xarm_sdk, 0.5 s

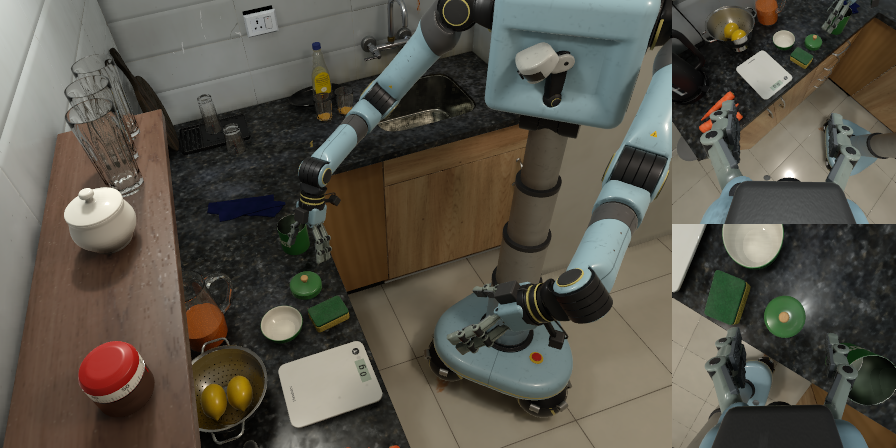R 463 -496 958, 38 -4 -92, -19 -98 -4, 96. L 639 -13 1158, 1 -75 -67, -100 0 0, 104. Camera 1215 117 1976, -60 -40 -69, -47 88 -10
right.set_servo_cartesian([462.9, -495.8, 957.6, -177.6, -22.4, -11.9])
right.set_gripper_position(784)
left.set_servo_cartesian([639.1, -13.1, 1158.3, -179.6, -48.2, -90.1])
left.set_gripper_position(846)

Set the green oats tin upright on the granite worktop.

right.set_servo_cartesian([461.9, -495.9, 960.1, -177.5, -22.2, -11.8])
right.set_gripper_position(848)
left.set_servo_cartesian([639.2, -13.3, 1158.0, -179.6, -48.2, -90.0])
